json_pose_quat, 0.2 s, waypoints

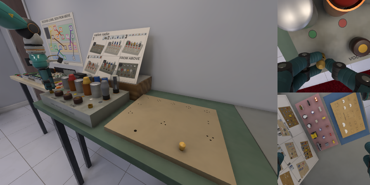R 297 -365 334, 0 1 -100, 0 100 1, 126, tips 0 -75 146, 12 74 147, -12 74 147. L 154 688 72, 1 0 -100, -5 -100 0, 3, tips 0 9 144, 12 -11 146, -12 -10 145. Base. Head 49 23. Camera 168 70 236, 61 69 -39, 75 -66 0
{"right": {"position": [0.297, -0.365, 0.334], "rotation": [0.000, 0.001, 1.000, 0.003], "gripper": 0.126, "thumb": [0.000, -0.075, 0.146], "index": [0.012, 0.074, 0.147], "middle": [-0.012, 0.074, 0.147]}, "left": {"position": [0.154, 0.688, 0.072], "rotation": [0.001, -1.000, 0.024, -0.007], "gripper": 0.003, "thumb": [0.000, 0.009, 0.144], "index": [0.012, -0.011, 0.146], "middle": [-0.012, -0.010, 0.145]}, "base": [0.000, 0.000, 0.000], "head": [0.849, 0.400]}

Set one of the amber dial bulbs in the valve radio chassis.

{"left": {"position": [0.152, 0.689, 0.072], "rotation": [0.002, -0.971, 0.237, -0.004], "gripper": 0.000, "thumb": [0.000, -0.001, 0.140], "index": [0.012, -0.003, 0.143], "middle": [-0.012, -0.004, 0.143]}}
